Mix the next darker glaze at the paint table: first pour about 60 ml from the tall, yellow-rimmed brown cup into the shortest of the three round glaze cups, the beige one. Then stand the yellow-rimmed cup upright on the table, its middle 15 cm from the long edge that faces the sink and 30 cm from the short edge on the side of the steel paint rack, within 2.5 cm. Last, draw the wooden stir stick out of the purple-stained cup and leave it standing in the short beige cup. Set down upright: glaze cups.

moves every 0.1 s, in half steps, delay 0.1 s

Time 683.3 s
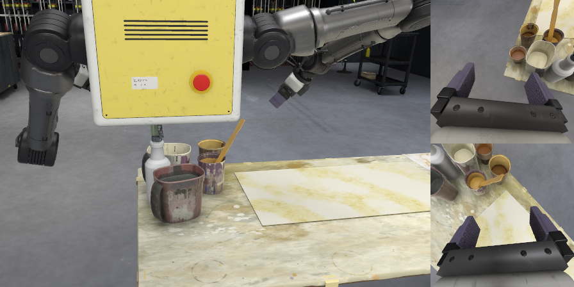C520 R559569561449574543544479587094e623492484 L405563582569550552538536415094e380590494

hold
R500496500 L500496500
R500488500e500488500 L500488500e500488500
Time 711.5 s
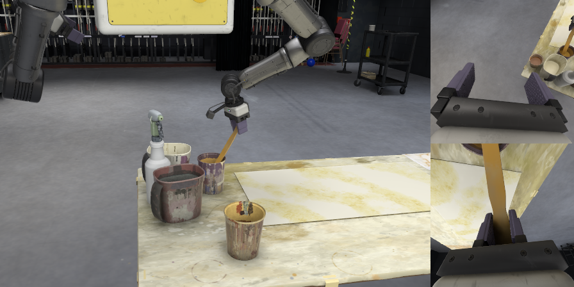C520 R530605582523596513451500587026e587516563 L380520598560550562552536422094e370547507

R519428513
R522420514
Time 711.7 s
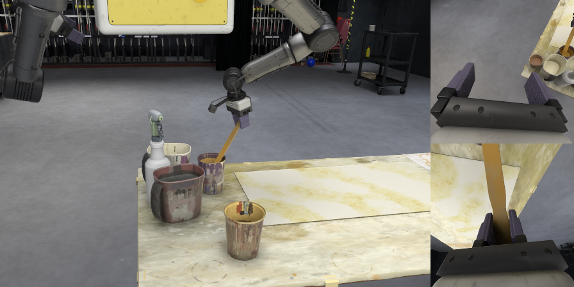C520 R532599583523597513451500587026e590512563 L380520598560550562552536422094e370547507

R523420513
R523420511
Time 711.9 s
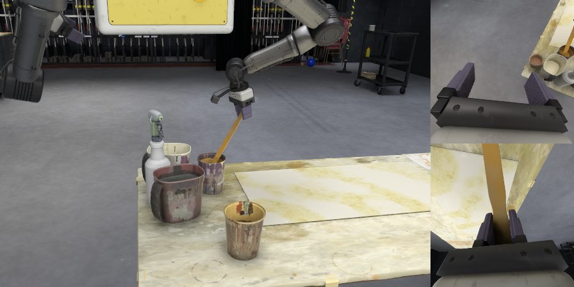C520 R534590584523597513451500587026e593507562 L380520598560550562552536422094e370547507

R521424512
R518436511
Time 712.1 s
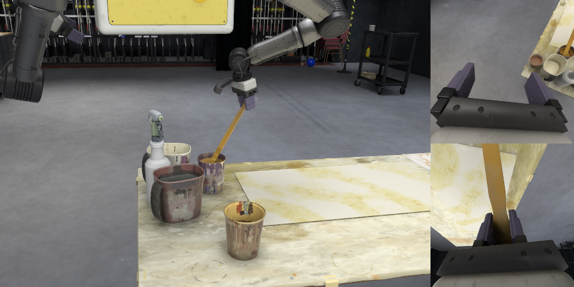C520 R536582586523597513451500587026e597501561 L380520598560550562552536422094e370547507

R513452508
R508474504
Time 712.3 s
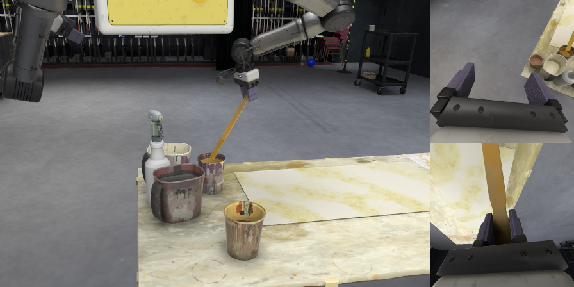C520 R538574587523597513451500587026e599496560 L380520598560550562552536422094e370547507

hold
hold
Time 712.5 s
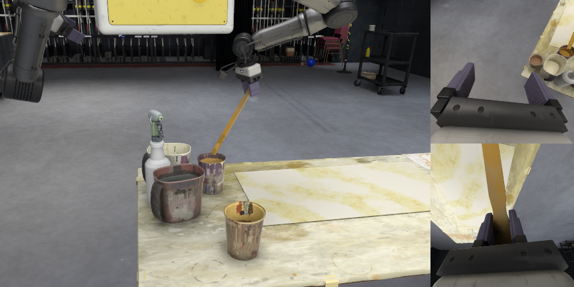C520 R539571587523597513451500587026e600494559 L380520598560550562552536422094e370547507

hold
R500500500
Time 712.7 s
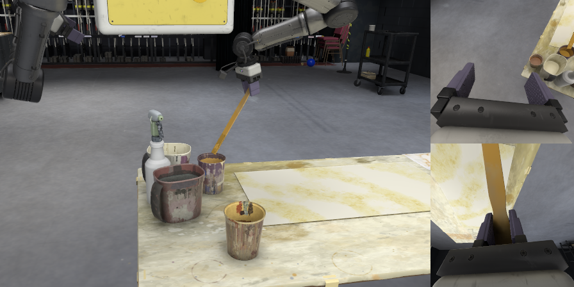C520 R539571587523596513451500587026e600494559 L380520598560550562552536422094e370547507

hold
hold
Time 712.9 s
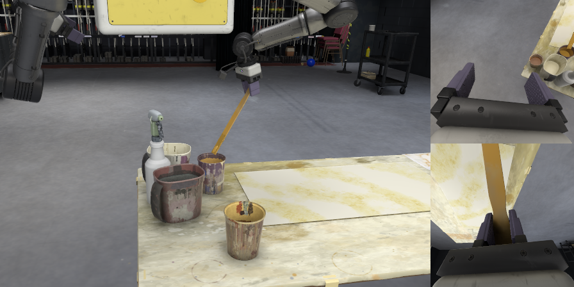C520 R539571587523596513451500587026e600494560 L380520598560550562552536422094e370547507

hold
hold
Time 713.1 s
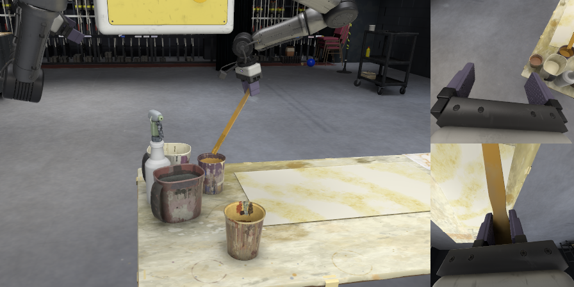C520 R539571587523596513451500587026e600494560 L380520598560550562552536422094e370547507

hold
hold
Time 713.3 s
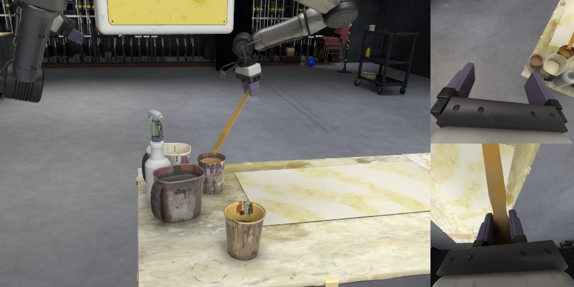C520 R539571587523596513451500587026e600494560 L380520598560550562552536422094e370547507

hold
hold
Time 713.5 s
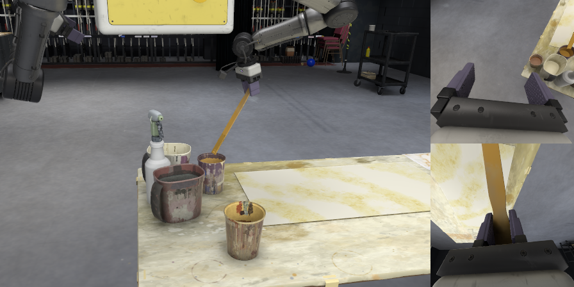C520 R539571587523596513451500587026e600494560 L380520598560550562552536422094e370547507

hold
hold
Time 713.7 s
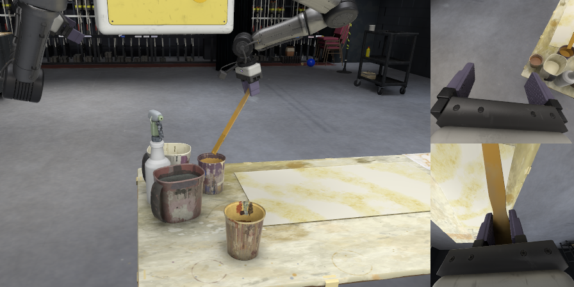C520 R539571587523596513451500587026e600494560 L380520598560550562552536422094e370547507

hold
hold
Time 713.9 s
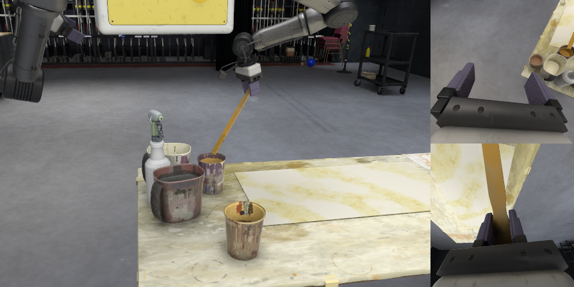C520 R539571587523596513451500587026e600494560 L380520598560550562552536422094e370547507

hold
hold
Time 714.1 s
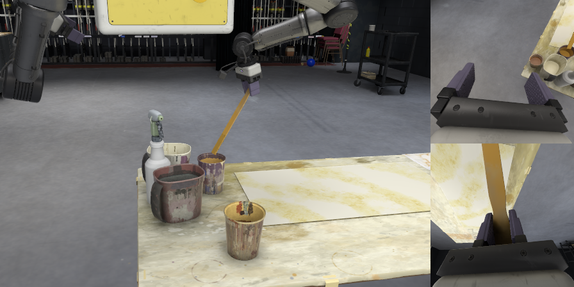C520 R539571587523596513451500587026e600494560 L380520598560550562552536422094e370547507

hold
hold
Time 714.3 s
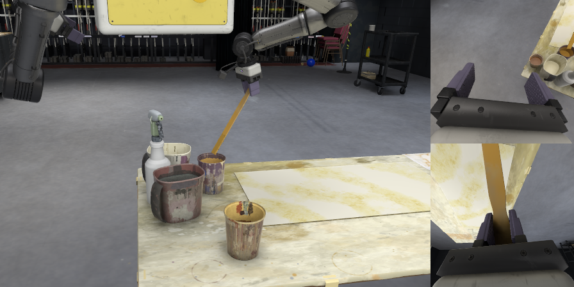C520 R539571587523596513451500587026e600494560 L380520598560550562552536422094e370547507

hold
hold
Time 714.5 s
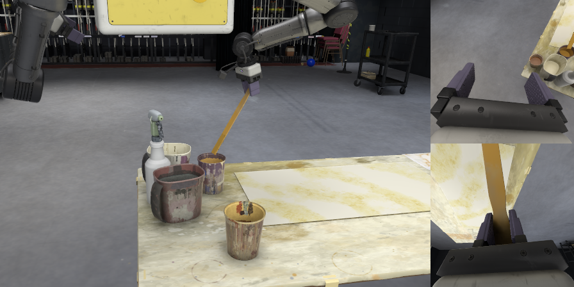C520 R539571587523596513451500587026e600494560 L380520598560550562552536422094e370547507

hold
hold
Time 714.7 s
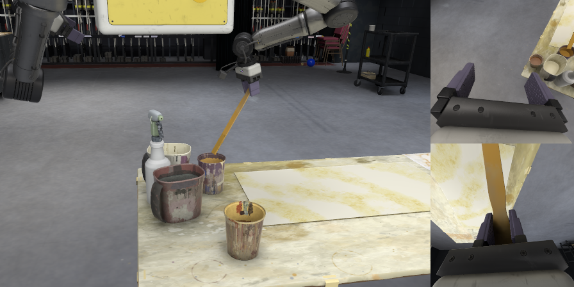C520 R539571587523596513451500587026e600494560 L380520598560550562552536422094e370547507

hold
hold
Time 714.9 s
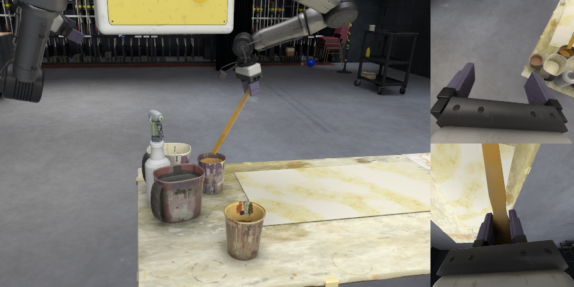C520 R539571587523596513451500587026e600494560 L380520598560550562552536422094e370547507

hold
hold
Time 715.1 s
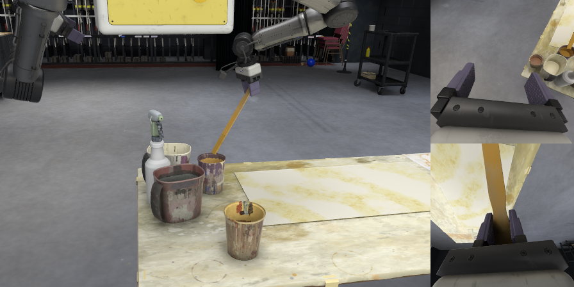C520 R539571587523596513451500587026e600494560 L380520598560550562552536422094e370547507

hold
hold
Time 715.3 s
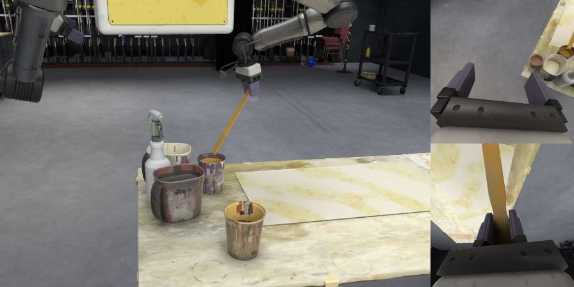C520 R539571587523596513451500587026e600494560 L380520598560550562552536422094e370547507

hold
hold
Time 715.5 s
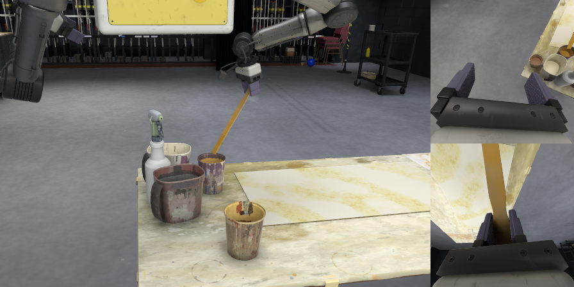C520 R539571587523596513451500587026e600494560 L380520598560550562552536422094e370547507

R504492505500502500500
R511484509500508500500
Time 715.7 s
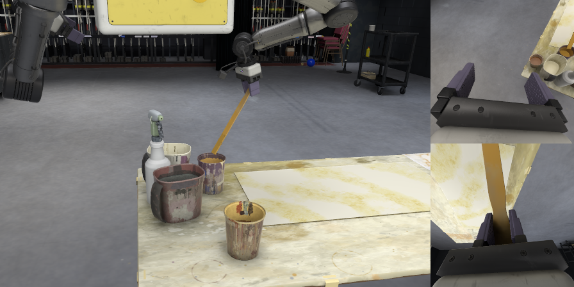C520 R539571587523596513451500587026e600494560 L380520598560550562552536422094e370547507

R522480516502520499500
R530482519502530499500
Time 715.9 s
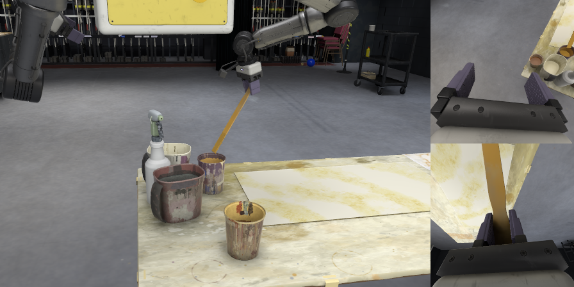C520 R540569588523596512453500589026e601493559 L380520598560550562552536422094e370547507

R527488518499534498500
R521492512499536498500
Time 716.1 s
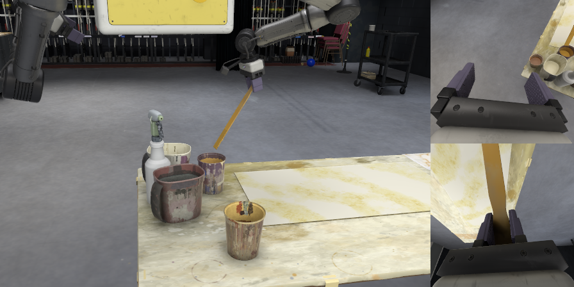C520 R543568590525596510463499593026e602491558 L380520598560550562552536422094e370547507

R511496507501536497500
R503498501502536499500
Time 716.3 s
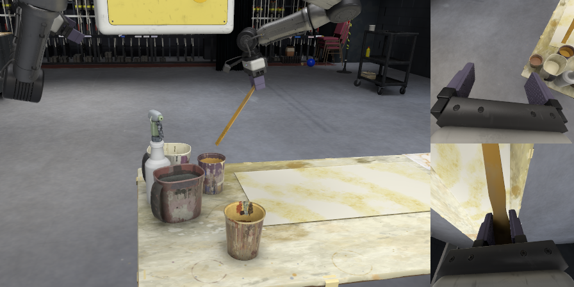C520 R546567592527596506476500597026e602490558 L380520598560550562552536422094e370547507

R494500496500536500500
R488500489499538498500
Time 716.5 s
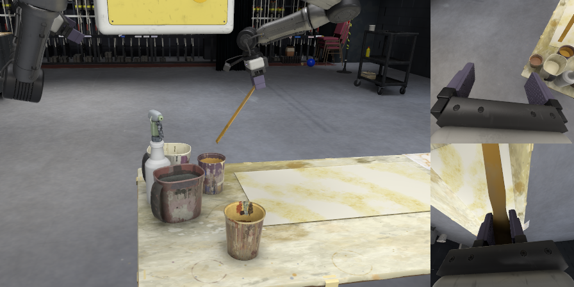C520 R546566592528596503489499599026e602491559 L380520598560550562552536422094e370547507

R480502486499538498500e488510515
R473504484500536500500
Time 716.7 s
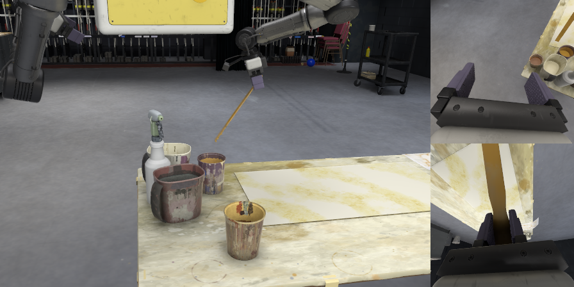C520 R545566591528596499504500600026e601492559 L380520598560550562552536422094e370547507

R466504482500536500500
R461504477499536498500
